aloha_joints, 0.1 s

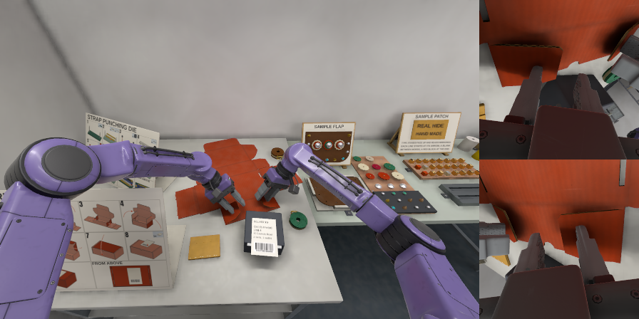R joints 62 34 117 77 -53 -101 49, 554 -108 42, -16 51 -85, 25 -81 -53, 40. L joints 115 9 33 81 20 -55 32, 514 -4 46, -21 -58 -79, 26 -81 53, 40. Torso joints 717. Base. Head -2 42. Camera 133 -2 620, 74 -3 -67, -4 -100 0
[2.003, 0.163, 0.577, 1.407, 0.342, -0.955, 0.551, 0.42, 1.083, 0.601, 2.045, 1.342, -0.924, -1.765, 0.864, 0.42, 0.717, 0.000, 0.000, 0.000, -0.035, 0.738]

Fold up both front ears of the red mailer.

[1.980, 0.155, 0.579, 1.392, 0.340, -0.940, 0.538, 0.42, 1.072, 0.593, 2.039, 1.335, -0.940, -1.744, 0.849, 0.42, 0.718, 0.000, 0.000, 0.000, -0.035, 0.738]
